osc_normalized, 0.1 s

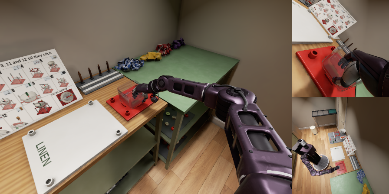R 653 -114 61, 21 15 -97, 65 72 25, 34, tips 12 16 104, 18 63 105, 3 62 105, -11 63 102, -23 64 92. Base. Head -14 41. Camera 133 -23 531, 73 -18 -66, -24 -97 0

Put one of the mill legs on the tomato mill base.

[0.001, 0.000, 0.035, 0.000, 0.000, 0.000, 0.15, 0.000, 0.000, 0.000, 0.000, 0.000, 0.000, 0.000, 0.000, 0.000, 0.000, 0.000, 0.000, 0.000, 0.000, 0.000, 0.000, 0.000, 0.000, 0.000, 0.000]
